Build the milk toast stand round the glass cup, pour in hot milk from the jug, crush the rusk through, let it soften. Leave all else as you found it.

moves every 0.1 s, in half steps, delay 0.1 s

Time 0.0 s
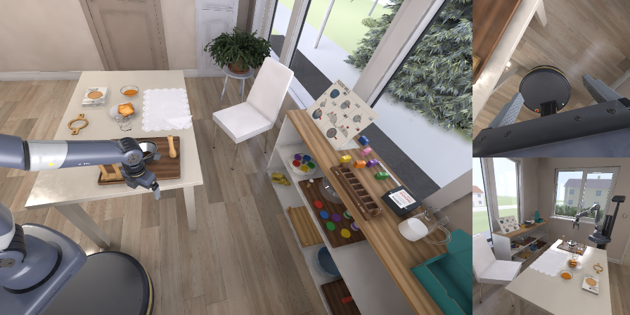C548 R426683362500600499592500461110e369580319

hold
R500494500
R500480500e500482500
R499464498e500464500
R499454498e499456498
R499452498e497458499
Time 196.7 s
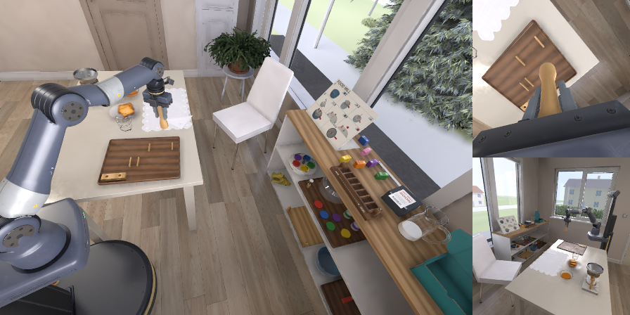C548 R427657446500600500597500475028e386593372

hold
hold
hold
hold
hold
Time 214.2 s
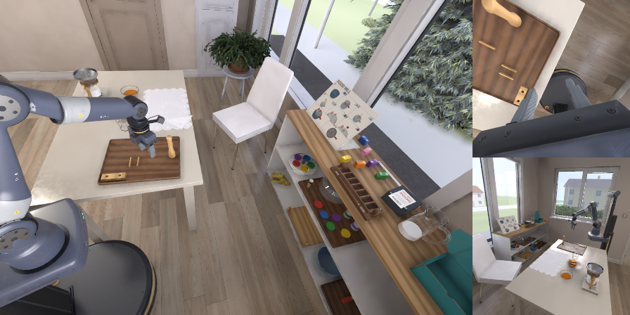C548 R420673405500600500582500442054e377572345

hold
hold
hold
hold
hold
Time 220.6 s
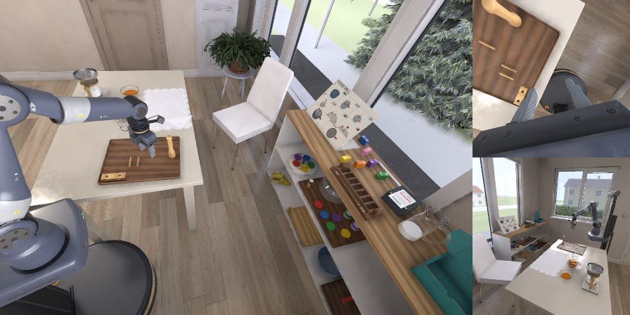C548 R420673405500600500582500442054e377572345

hold
hold
hold
hold
hold
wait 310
done
